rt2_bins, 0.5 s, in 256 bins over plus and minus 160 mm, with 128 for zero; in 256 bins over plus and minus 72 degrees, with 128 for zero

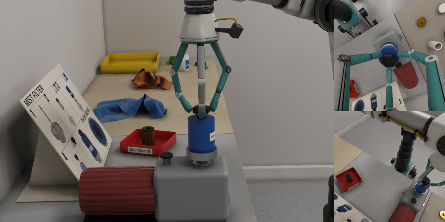R 449 273 261, 0 0 -100, 88 48 0, 43, tips 0 -28 199, 24 14 199, -24 14 199. Camera 508 1305 577, 1 -96 -30, -100 0 -3

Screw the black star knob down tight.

0 127 128 128 128 128 131 193 128 128 128 128 128 128 129 128 128
